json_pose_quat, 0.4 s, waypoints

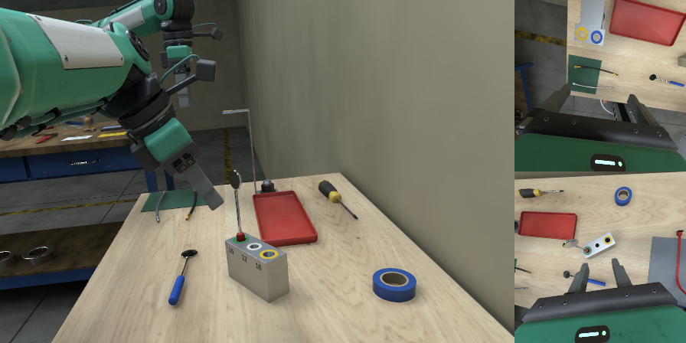R 553 -45 179, 43 21 -88, 28 -96 -8, 44. L 498 384 272, 0 0 -100, 0 -100 0, 110. Camera 591 -562 353, 6 96 -28, 99 -9 -8
{"right": {"position": [0.553, -0.045, 0.179], "rotation": [0.075, -0.960, -0.128, -0.235], "gripper": 0.044}, "left": {"position": [0.498, 0.384, 0.272], "rotation": [0.001, 1.000, 0.001, -0.001], "gripper": 0.110}}

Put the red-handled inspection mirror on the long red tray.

{"right": {"position": [0.539, -0.028, 0.152], "rotation": [0.123, -0.897, -0.203, -0.373]}, "left": {"position": [0.498, 0.383, 0.272]}}
